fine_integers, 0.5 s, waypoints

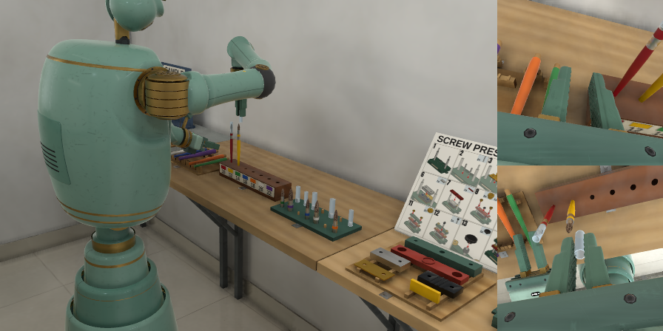R 506 49 246, 0 -1 -100, 1 -100 1, 10. L 471 164 106, 93 1 -37, 1 -100 0, 21. Base. Camera -523 -1304 647, 58 74 -33, 79 -62 1
50631,4862,24572,31313,117,-12,1020,47111,16427,10573,-25971,-114,-17618,2070,0,0,0

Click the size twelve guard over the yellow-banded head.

50655,6177,24542,31425,236,29,0,47119,16375,10607,-25984,-92,-17591,2070,18,53,-7
